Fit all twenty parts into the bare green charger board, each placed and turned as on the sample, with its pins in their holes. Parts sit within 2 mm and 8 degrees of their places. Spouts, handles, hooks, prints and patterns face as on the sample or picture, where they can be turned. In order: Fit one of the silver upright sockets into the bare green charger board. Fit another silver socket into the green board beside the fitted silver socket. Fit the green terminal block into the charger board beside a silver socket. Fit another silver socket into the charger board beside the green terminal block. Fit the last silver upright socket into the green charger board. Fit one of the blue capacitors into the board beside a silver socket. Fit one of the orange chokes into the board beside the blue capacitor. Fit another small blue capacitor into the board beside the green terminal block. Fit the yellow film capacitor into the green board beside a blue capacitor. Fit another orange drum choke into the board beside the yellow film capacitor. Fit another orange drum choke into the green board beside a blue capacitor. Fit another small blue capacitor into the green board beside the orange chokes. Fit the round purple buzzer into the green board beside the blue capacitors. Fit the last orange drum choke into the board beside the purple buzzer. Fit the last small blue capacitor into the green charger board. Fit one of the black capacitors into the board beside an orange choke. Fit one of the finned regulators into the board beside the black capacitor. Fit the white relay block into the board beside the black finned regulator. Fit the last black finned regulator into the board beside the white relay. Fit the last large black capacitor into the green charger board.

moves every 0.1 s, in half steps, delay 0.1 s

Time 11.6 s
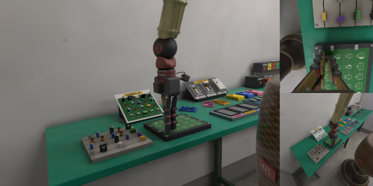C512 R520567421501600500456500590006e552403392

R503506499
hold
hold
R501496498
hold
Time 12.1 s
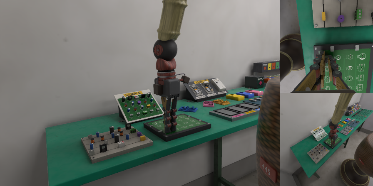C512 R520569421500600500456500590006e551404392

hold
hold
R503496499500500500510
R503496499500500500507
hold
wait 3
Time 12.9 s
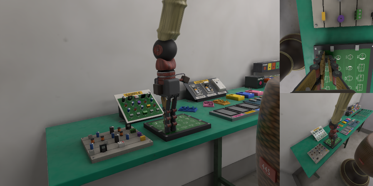C512 R520569421501600500456500590007e552404392

R502498496
hold
hold
hold
R501484498
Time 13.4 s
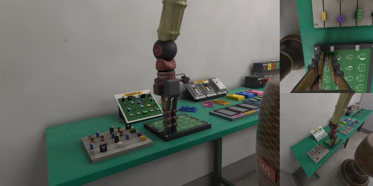C512 R520569421501600500456500590013e551404392

R499472497
R489460495
R474456489500502500503
R444464482
R418478477500502500500
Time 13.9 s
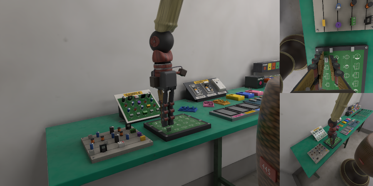C512 R516561419500600500457500590013e553399388

R404490473500504500500
R401496469
R401496469499504502500
R403496470499504502500
R403498470499504502500
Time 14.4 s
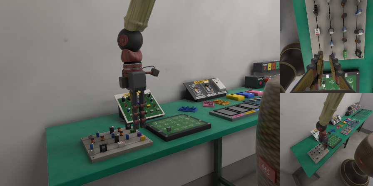C512 R490559412501600500460500592016e541403382

R403500470501504503500
R411504472501504503500
R427510477499504502500
R454520484
R478524491
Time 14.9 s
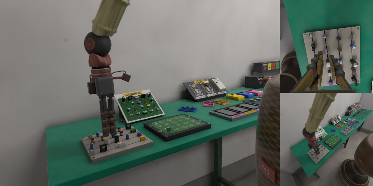C512 R466561405501600500463500593016e529411377

R495520497
R500510500
R503504499
hold
hold
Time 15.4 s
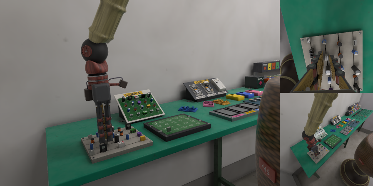C512 R464566404500600500463500593016e526415378

hold
R503504499
R503510499500502500500
R503514499
R501512498
hold
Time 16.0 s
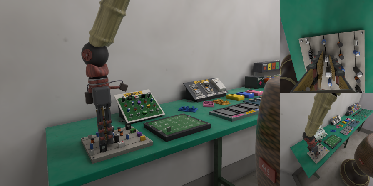C512 R464569404501600500464501593016e525417378

hold
R503496499502500501483
hold
R501498498
hold
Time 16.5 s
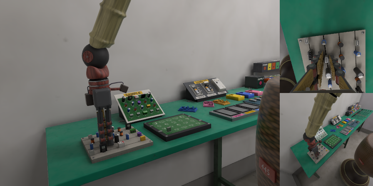C512 R464570404500600500464500593016e524418378

hold
hold
hold
hold
hold
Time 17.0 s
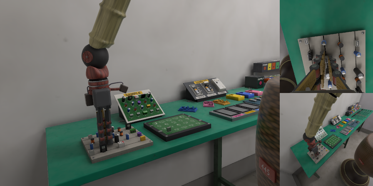C512 R464570404500600500464500593006e524418378

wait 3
R503482499
R503468499
R507452499
R517446502
R541454511500498500500
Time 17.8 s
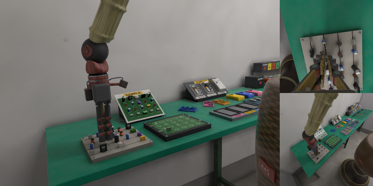C512 R465564404500600500464500593006e527414377

R573472520
R594486526498496499500
R601492530
R603496531501496498500
R603496531501496498500
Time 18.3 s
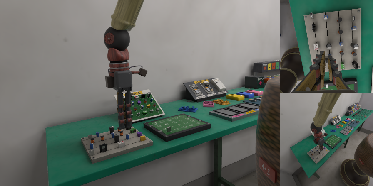C512 R484558410499600500462500592006e539404380

R606496530501496498500
R606498530501496498500
R606500530501496498500
R601500530501496498500
R592508525501496498500
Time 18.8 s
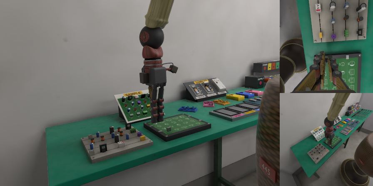C512 R512558419499600500458500591006e553398386

R576518522501496498500
R549528513
R522534504
R504526500
R501514498
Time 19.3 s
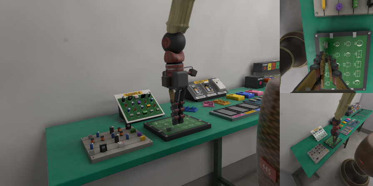C512 R528564424500600499456501590006e558400393

hold
hold
hold
hold
R501498498
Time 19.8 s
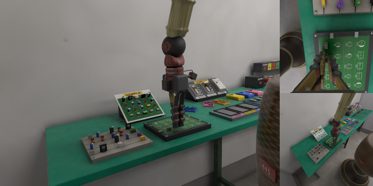C512 R528566424500600500456500590006e557401394

R501500498
R501502498
R501504498
R501504498
R503504499
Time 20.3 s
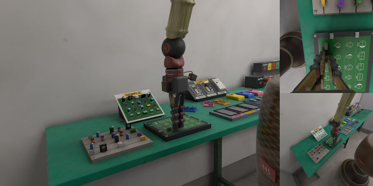C512 R528568424500600500456500590006e557402394

R503504499
R503502499
hold
R501500498
hold
R501496498
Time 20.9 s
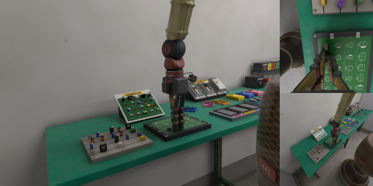C512 R528568424500600500456500590006e556403395

hold
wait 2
R503496499500500500510
R503498499500500500507
hold
hold
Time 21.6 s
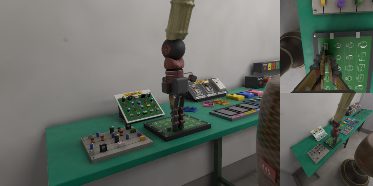C512 R528568424500600500456500590006e556403395

hold
R501496498
hold
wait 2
R504486497
R502472496
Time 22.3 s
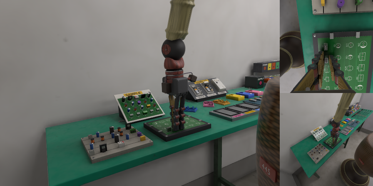C512 R528568424500600500456500590013e556403395

R498452499
R492444498500500500506
R466452501
R436470504
R411486505
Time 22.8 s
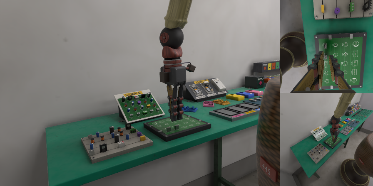C512 R525558425500600500456500590013e559396390

R399494506
R395498504
R400502504
R411512503
R427522504
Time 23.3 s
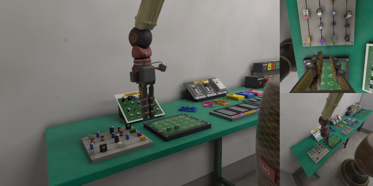C512 R498557426501600500456501590019e546403389

R454532502
R479532501
R496522498
R502512496
hold
